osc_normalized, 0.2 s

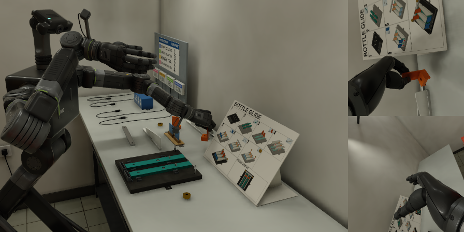R 471 -246 546, 83 54 -11, 54 -84 -8, 96, tips 15 -12 123, 21 106 124, 4 106 125, -13 107 122, -28 104 102. L 666 248 110, 26 70 -66, -96 29 -7, 0, tips 15 -42 124, 23 -56 125, 6 -55 125, -10 -41 57, -22 -42 51. Base. Camera 688 -1245 721, -12 93 -35, 99 13 2

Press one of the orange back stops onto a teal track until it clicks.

[-0.001, 0.005, 0.001, 0.000, 0.000, 0.000, -1.00, 0.000, 0.000, 0.000, 0.000, 0.000, 0.000, 0.000, 0.000, 0.000, 0.000, 0.000, 0.000, 0.000, 0.000, 0.000, -0.039, -0.065, 0.137, 0.000, 0.000, -0.267, 1.00, 0.000, 0.000, 0.000, 0.000, 0.000, 0.000, 0.000, 0.000, 0.000, 0.002, -0.011, -0.005, 0.000, 0.000, 0.000, 0.000, 0.000, 0.000]
